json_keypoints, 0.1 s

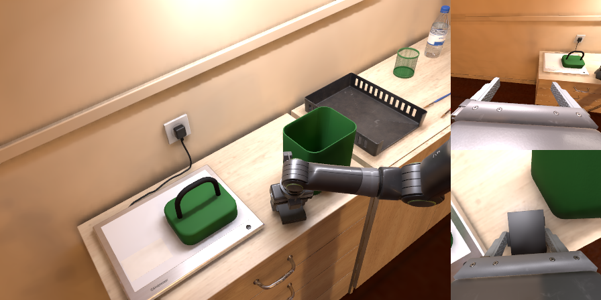R 435 -444 24, 11 -29 -95, -94 -34 0, 77. L 557 296 441, 70 -51 -50, -63 -76 -11, 110. Camera 386 275 940, 21 -70 -68, -98 -19 -11
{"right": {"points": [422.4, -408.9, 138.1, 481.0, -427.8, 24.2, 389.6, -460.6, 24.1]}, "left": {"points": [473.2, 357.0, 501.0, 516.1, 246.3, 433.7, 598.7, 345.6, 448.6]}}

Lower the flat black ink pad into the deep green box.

{"right": {"points": [424.6, -407.6, 172.4, 480.8, -427.3, 59.5, 398.9, -457.6, 57.7]}, "left": {"points": [472.8, 357.1, 501.0, 515.9, 246.4, 433.8, 598.4, 345.7, 448.7]}}
